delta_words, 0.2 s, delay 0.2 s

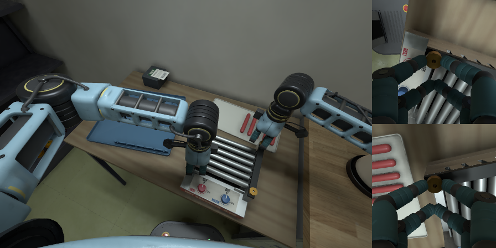R 251 485 284, -1 100 -1, -59 -1 -80, 14, tips 18 -14 130, 19 16 131, -19 5 126, -19 -5 127. L 31 485 197, 0 100 0, 11 0 99, 14, tips 18 15 130, 19 -16 131, -19 -5 127, -19 6 128. Base. Camera 1346, 0 81 59, 100 0 0

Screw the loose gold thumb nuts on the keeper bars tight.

R right 14 away 7 cw 53 close 14t500518491i500470484m500482490r500517490 L left 10 up 1 near 14 cw 54 close 14t500482492i500532483m500521487r500480488 B500500500
